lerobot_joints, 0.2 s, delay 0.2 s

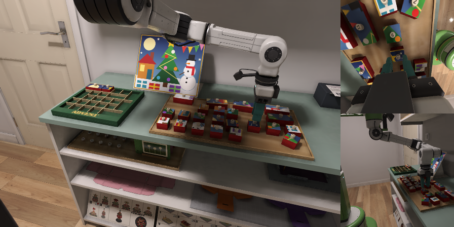R joints 1 73 97 95 -72 -85 -6, 611 -361 71, 0 0 -100, -100 2 0, 30. Torso joints 453. Base. Camera -86 -238 467, 82 23 -52, 27 -96 0
{"j1.pos": 0.7, "j2.pos": 72.5, "j3.pos": 97.3, "j4.pos": 94.6, "j5.pos": -72.1, "j6.pos": -84.7, "j7.pos": -6.4, "grip.pos": 32, "t1.pos": 453.3, "forward.pos": 0.0, "left.pos": 0.0, "turn_left.pos": 0.0}

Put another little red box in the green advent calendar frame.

{"j1.pos": 0.8, "j2.pos": 71.8, "j3.pos": 97.7, "j4.pos": 94.0, "j5.pos": -71.4, "j6.pos": -84.1, "j7.pos": -6.2, "grip.pos": 32, "t1.pos": 453.2, "forward.pos": 0.2, "left.pos": 0.0, "turn_left.pos": 0.0}
